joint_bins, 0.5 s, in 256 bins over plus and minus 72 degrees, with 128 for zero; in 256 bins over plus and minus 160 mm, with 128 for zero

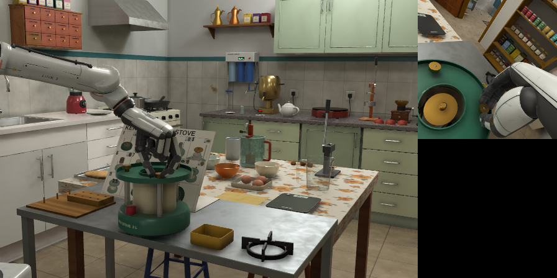R joints 48 -12 115 -49 58 42, 335 -422 195, 1 -5 -100, 1 -100 5, 15, tips 16 48 175, 35 84 177, 9 84 177, -14 61 80, -31 59 72. Torso joints 359. Base. Camera -887 -675 483, 98 9 -15, 9 -100 1

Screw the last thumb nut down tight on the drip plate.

139 124 130 162 110 79 40 129 125 129 128 133 128 128 132 128 128 127 129 128 127 129 128 128 128 128
